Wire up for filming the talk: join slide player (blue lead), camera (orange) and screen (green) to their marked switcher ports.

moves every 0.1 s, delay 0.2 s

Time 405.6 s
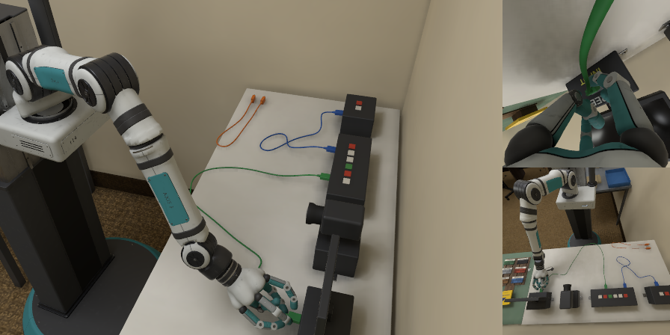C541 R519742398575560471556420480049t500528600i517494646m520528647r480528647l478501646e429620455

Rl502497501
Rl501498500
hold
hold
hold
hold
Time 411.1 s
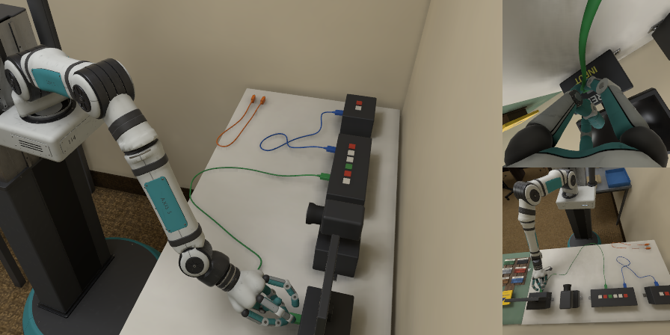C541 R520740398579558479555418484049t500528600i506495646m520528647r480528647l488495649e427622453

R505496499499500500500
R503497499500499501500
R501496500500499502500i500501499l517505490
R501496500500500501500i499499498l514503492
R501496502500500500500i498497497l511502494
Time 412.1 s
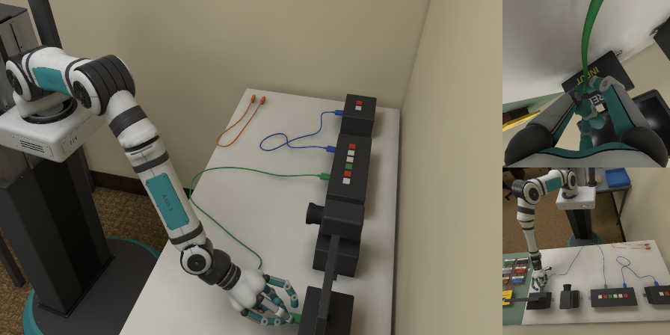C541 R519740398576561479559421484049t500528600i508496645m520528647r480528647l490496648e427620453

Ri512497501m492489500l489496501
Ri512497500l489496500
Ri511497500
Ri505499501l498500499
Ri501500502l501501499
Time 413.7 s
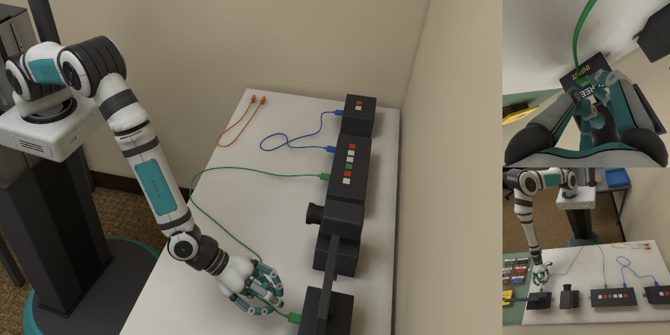C541 R512733406577561482560421487040t500528600i520493647m512517647r480528647l480493647e424609456

R500496558501488502500
R499496558500488502500
R499496558500488502500
R499496558500488502500
R499497557500488502500
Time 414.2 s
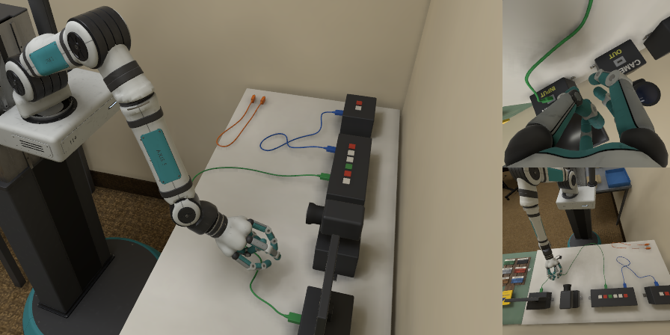C541 R511731437576564498564423499040t500528600i520493647m512517647r480528647l480493647e426600466

R499497557500488502500
R499497557500488502500
R499497557500488502500
R499497558500488502500
R499497558500488502500
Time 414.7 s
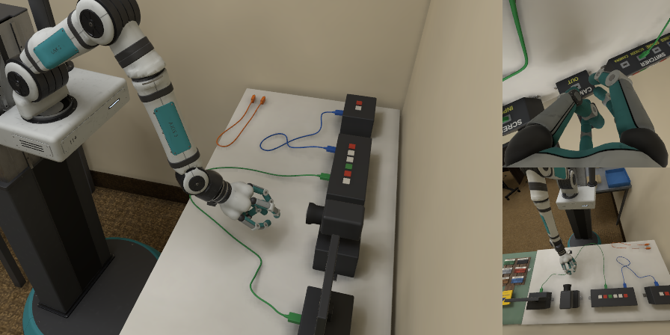C541 R511729469572567514566426514040t500528600i520493647m512517647r480528647l480493647e429594479

R499498557500488502500
R499499557500488502500
R499498557500488502500
R499498557500488501500
R499498557499488501500
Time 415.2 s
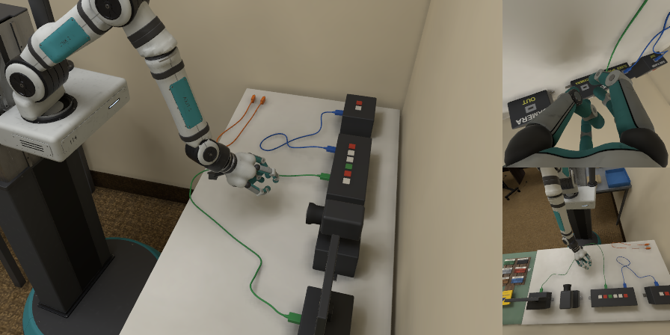C541 R511729502565571529564429530040t500528600i520493647m512517647r480528647l480493647e432591494

R499499557499488502500
R499499557499488502500
R499500557499488502500
R499499557499488501500
R499499557499489501500
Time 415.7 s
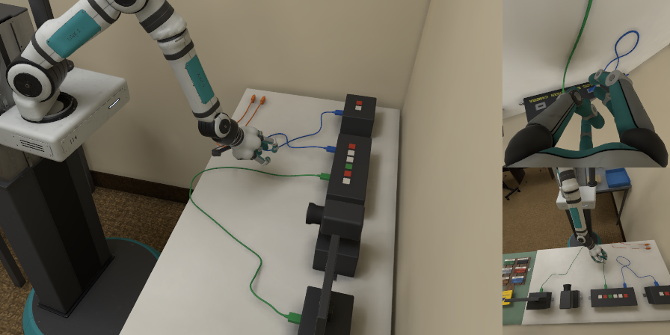C541 R511729534554573541558432545040t500528600i520493647m512517647r480528647l480493647e434590509

R499499557499489501500
R499500557499488501500
R499501557499488502500
R499501558499488502500
R499501558499488501500
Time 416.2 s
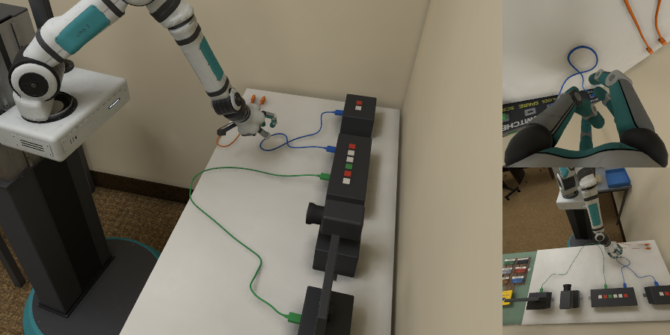C541 R511729566542576549548435558040t500528600i520493647m512517647r480528647l480493647e435593525

R499501557499488501500
R499502557499489501500
R500502557499489500500
R499503557498488500500
R499504556498489501500
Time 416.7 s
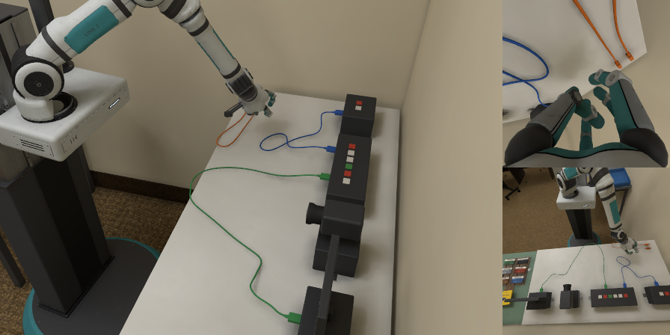C541 R511731598528578555536438570040t500528600i520493647m512517647r480528647l480493647e436600540

R499504554499489501500
R499504547499491500500
R499504536499493500500
R499507521500496500500
R499510508
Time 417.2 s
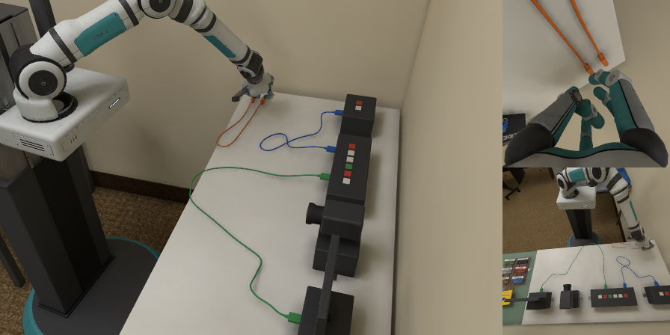C541 R511734628516581557522441578040t500528600i520493647m512517647r480528647l480493647e437614554

R499507501
hold
R499499499500499499500
hold
R499498499500500500500
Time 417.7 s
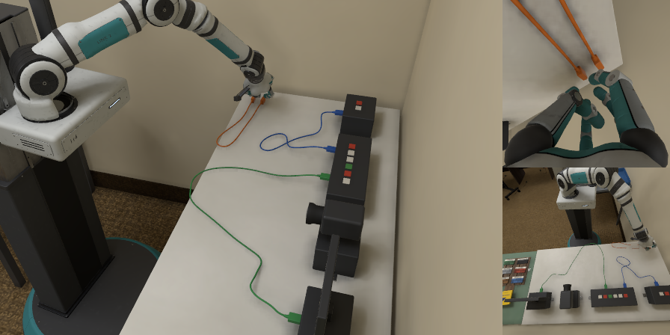C541 R511738634514581557519441579040t500528600i520493647m512517647r480528647l480493647e437620557

hold
hold
hold
hold
R498499499
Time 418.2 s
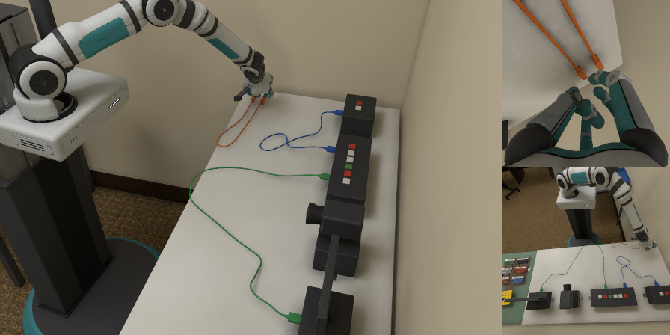C541 R511738634513581557519441579040t500528600i520493647m512517647r480528647l480493647e437620557

R498499498
hold
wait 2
R499512499500496500500
R500524499500492500500
R501524499500494500500
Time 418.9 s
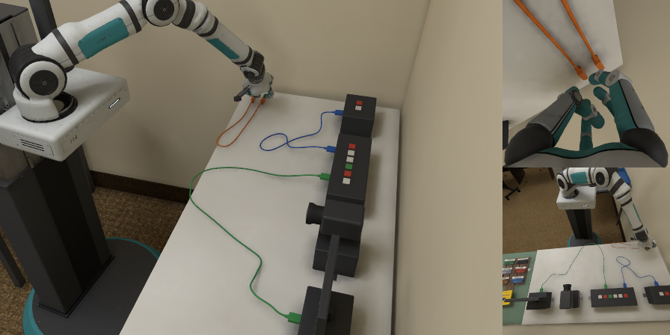C541 R511738634513581557519441579040t500528600i520493647m512517647r480528647l480493647e437620557

R500514500
R499506499
R500501499
R501500498
R502498498
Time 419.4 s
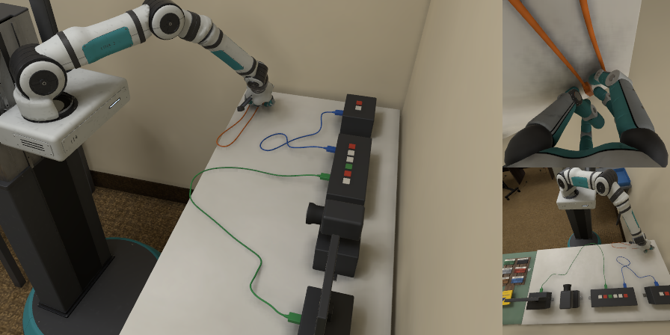C541 R512748634509581558513442580040t500528600i520493647m512517647r480528647l480493647e440630557

hold
R501498499
hold
hold
R499498499
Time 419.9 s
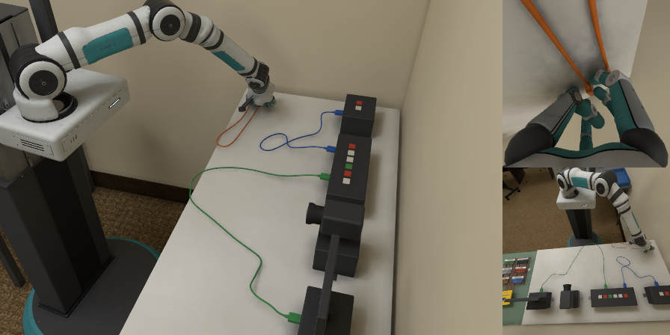C541 R513748633509581558513441580040t500528600i520493647m512517647r480528647l480493647e440630557

hold
Rl510504500
hold
hold
Rl504501499
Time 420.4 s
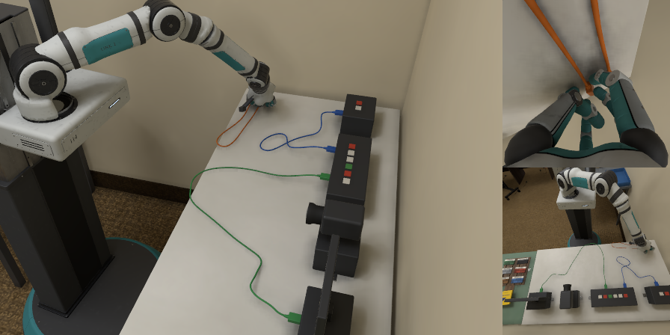C541 R513748633509581558513441580040t500528600i520493647m512517647r480528647l482494647e441630557

hold
hold
hold
hold
hold
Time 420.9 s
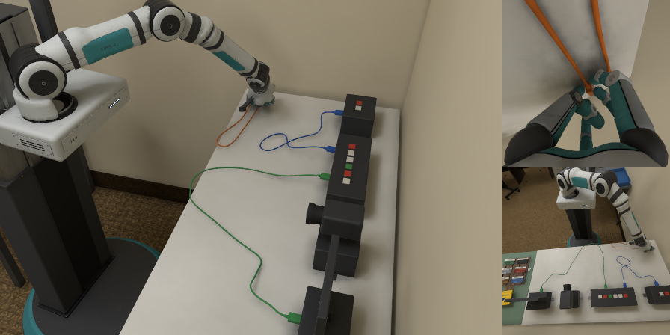C541 R513748633509581558513442580040t500528600i520493647m512517647r480528647l490497647e441630557

hold
R500499499
R501499499500501500500
R501499499500508500500
R500499499500516500500
R499499499500520499500
R498500499500520499500
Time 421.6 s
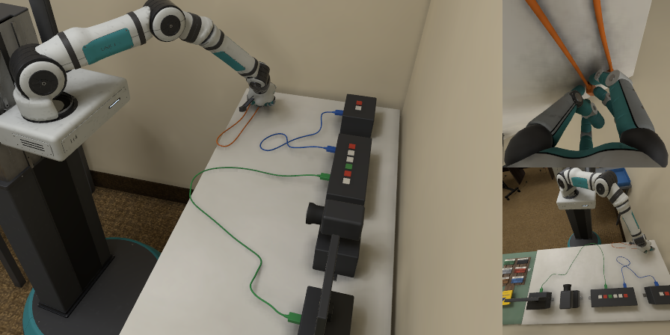C541 R514748633512581557517442579040t500528600i520493647m512517647r480528647l490497647e440630557

R498500499500512500500
R498499499500504500500
hold
hold
hold
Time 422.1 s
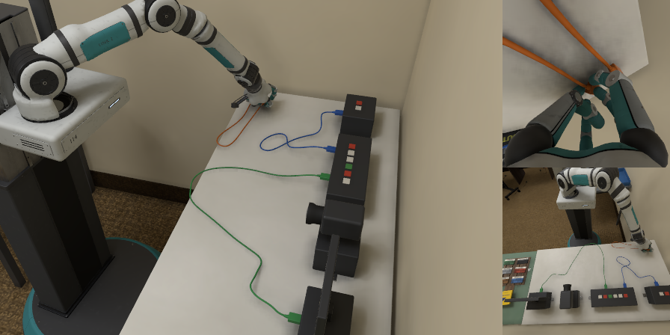C541 R515748633526581552536441572040t500528600i519494647m512517647r480528647l490497647e437625559

R499498500
R500498500
hold
hold
hold
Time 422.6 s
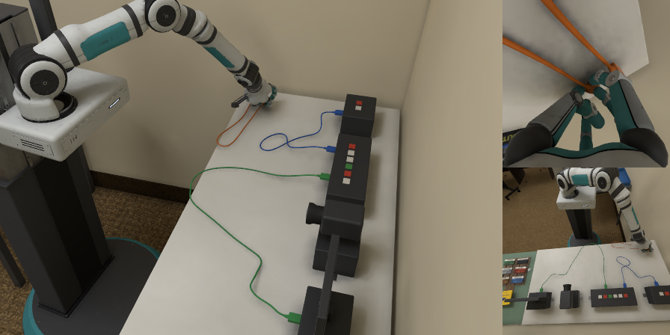C541 R515748633526581552536441572040t500528600i519494647m512517647r480528647l490497647e437625559

Ri488504499l502501500
hold
Ri487504497
Ri490503497
Ri486505493l504500499
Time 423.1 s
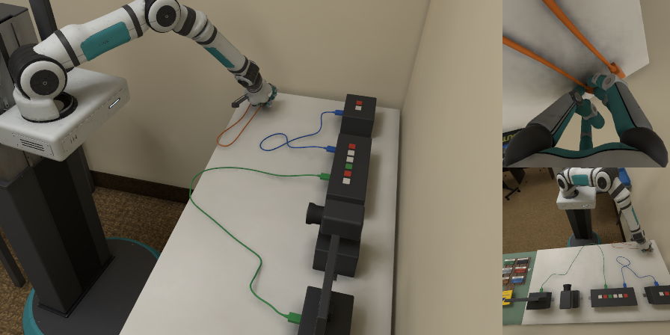C541 R515748633526581552536441572040t500528600i512496647m512517647r480528647l491497647e437625559

Ri482506490l507500498
Ri479506487l510500496
Ri479504485l515500492
Ri482501487l519501489
Ri489495491
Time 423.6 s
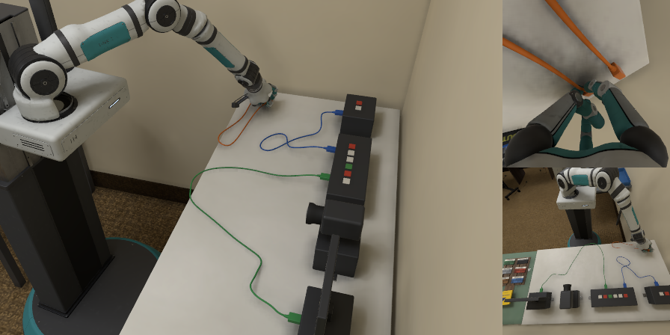C541 R515748633526581552536441572040t500528600i504501645m512517647r480528647l487497650e437625559

Ri512494508
Ri515494511
hold
hold
hold
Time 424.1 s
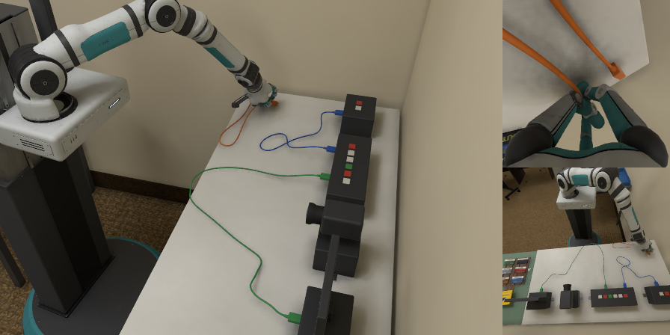C541 R515748633526581552536441572040t500528600i495505637m512517647r480528647l502492642e437625559

Ri511492507l485504505
Ri512491504l486505502
Ri512492504l486504502
Ri513493503l486499502
hold
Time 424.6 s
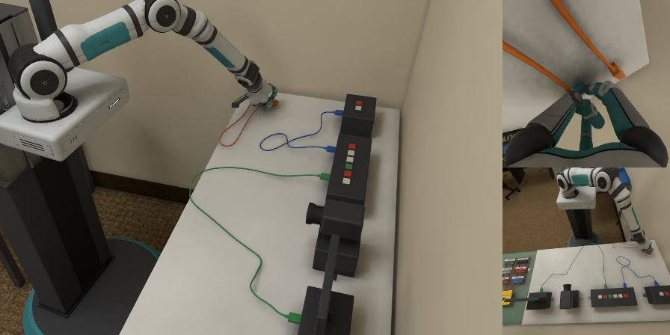C541 R515748633526581552536441572040t500528600i506501644m512517647r480528647l493494645e437625559

hold
hold
hold
Rl499500500
hold
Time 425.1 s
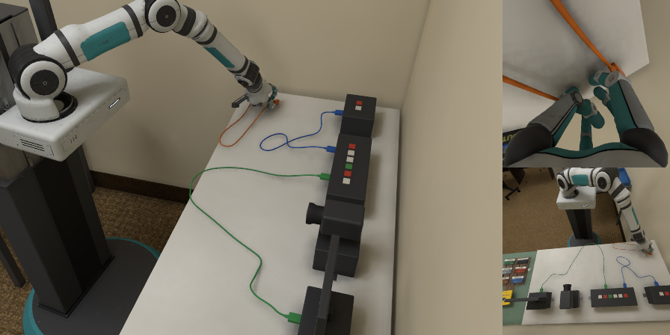C541 R515748633526581552536441572040t500528600i519494647m512517647r480528647l480493647e437625559

hold
Rr492512500l487496499
hold
Rl487496500
Rl485495500
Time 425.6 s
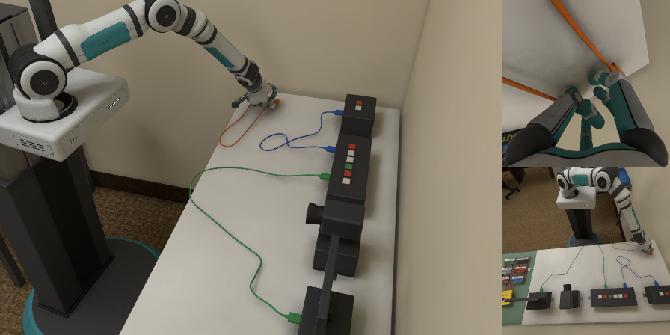C541 R515748633526581552536441572042t500528600i519494647m512517647r478530647l477493646e437625559

Rl484494500
Rl483493500
Rl481490500
Rl481489501
Rl488489503
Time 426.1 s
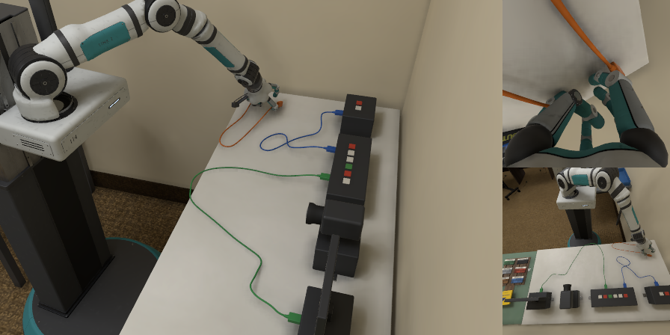C541 R515748633526581552536441572049t500528600i519494647m512517647r472540647l458488645e437625559

Rl500492504
Rl511494504
Rl514495503
Rl515496502
hold
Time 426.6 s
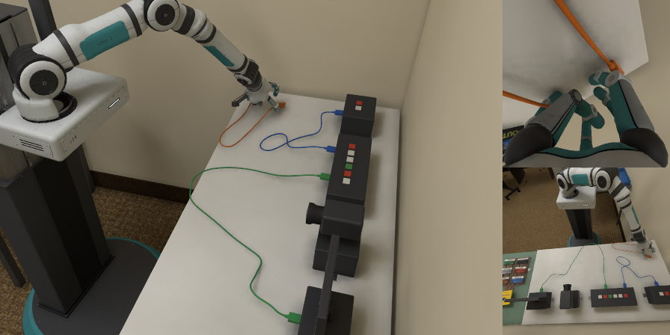C541 R515747633528581552536441573049t500528600i519494647m512517647r472540647l450484648e437625559

Rl509494500
hold
hold
hold
hold
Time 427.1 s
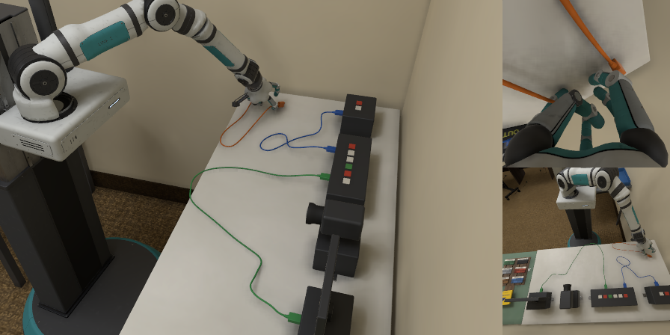C541 R516747633528581552536441573049t500528600i519494647m512517647r472540647l461487649e437625559

hold
R498501499500500500500
R501500498499500498500
R506501494498500496500
R511502490498500496500
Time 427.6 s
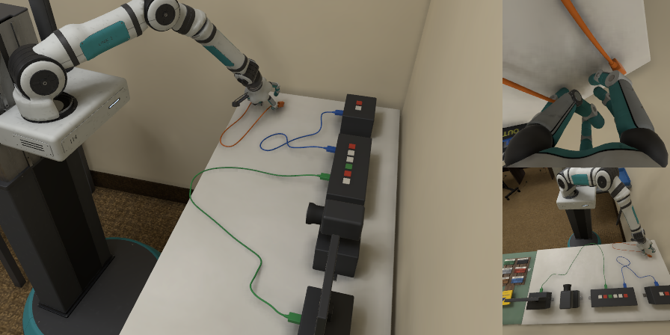C541 R516747633529581551535441573049t500528600i519494647m512517647r472540647l464485649e437624559

R514502488499500497500
R514502488
R509501492
hold
hold
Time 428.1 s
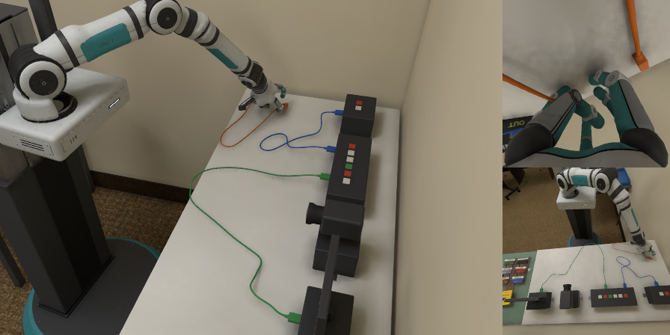C541 R523747628533580549531441575049t500528600i519494647m512517647r472540647l469484648e439626558

hold
R498498499
R497496499
R497496499
hold
hold
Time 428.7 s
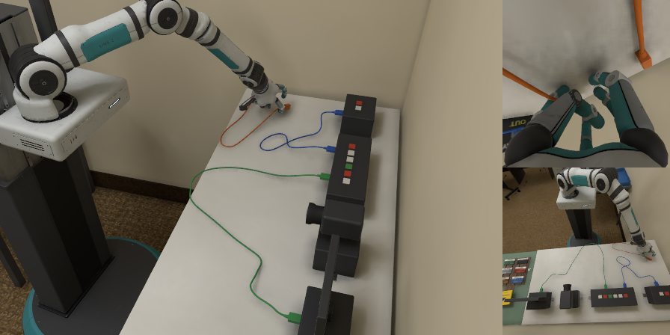C541 R523746628533580549532441575049t500528600i519494647m512517647r472540647l467482649e439626557

hold
R495498503
R493498506
R494498504
hold
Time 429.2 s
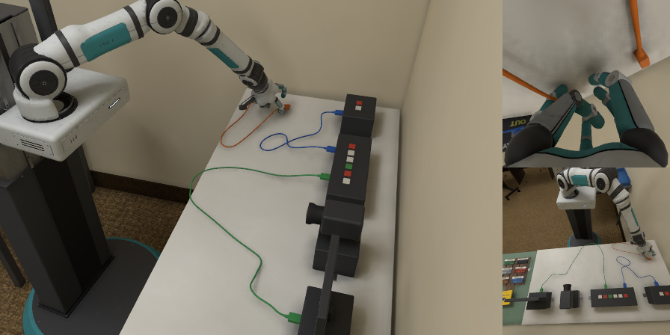C541 R522746629533580549532441574049t500528600i519494647m512517647r472540647l466480649e439625558

hold
hold
Rl480500500
Rl481502499
Rl482501498
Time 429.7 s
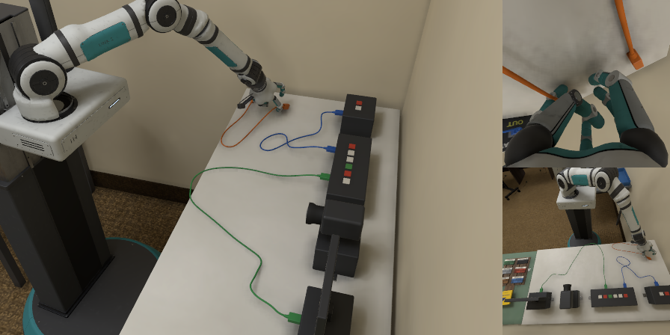C541 R521746630533580549532441574049t500528600i519494647m512517647r472540647l466480649e438625558

Rl485499497
hold
hold
hold
hold
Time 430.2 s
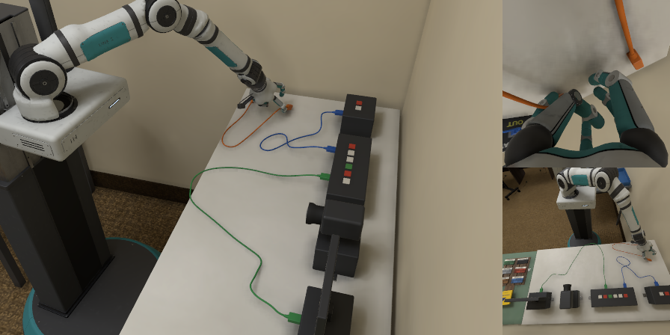C541 R521746630533580549532441574049t500528600i519494647m512517647r472540647l441480647e438625558

hold
R504498500500504500500
R509499500500509500500
R513499500501512499500
R515499500501513499500
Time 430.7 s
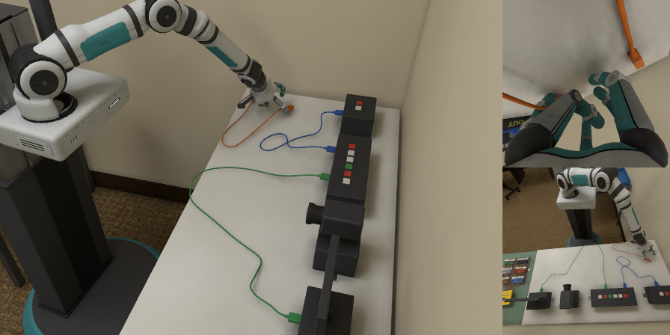C541 R522746630534581549534441574049t500528600i519494647m512517647r472540647l438479647e438625558

R514499500501512499500
R511499500501510499500
R506498499500506500500
R501499498500503500500
hold
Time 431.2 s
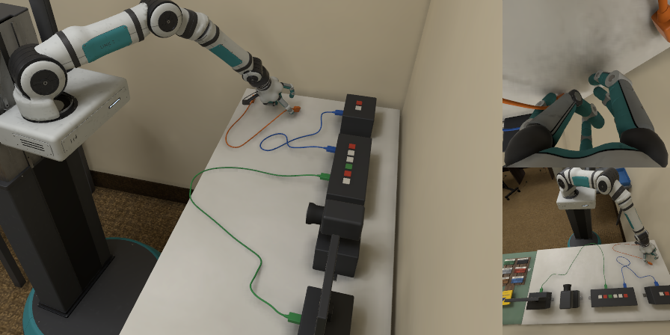C541 R531746630544580541548440564049t500528600i519494647m512517647r472540647l438479647e438630560

hold
hold
hold
hold
R498498498
hold
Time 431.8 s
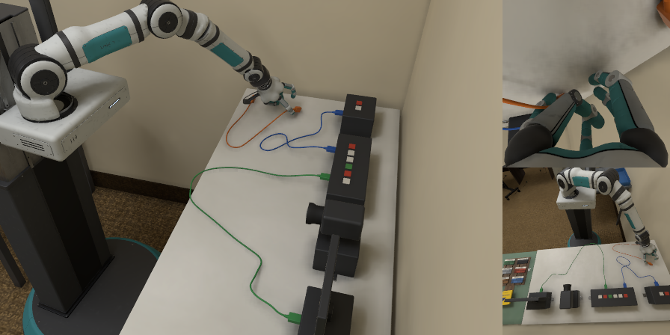C541 R531746630545580540550440563049t500528600i519494647m512517647r472540647l438479647e438630561

hold
hold
hold
Rl491497501
Rl488496500
Rl488497500
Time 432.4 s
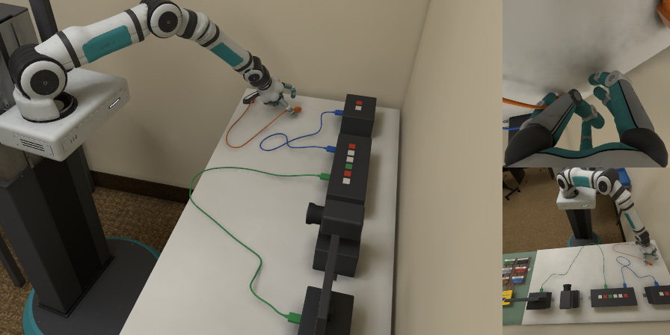C541 R531746630545580540550440563049t500528600i519494647m512517647r472540647l438479647e438630560

Rl489497499
Rl490497499
Rl491497499
Rl491497498
Rl492497498
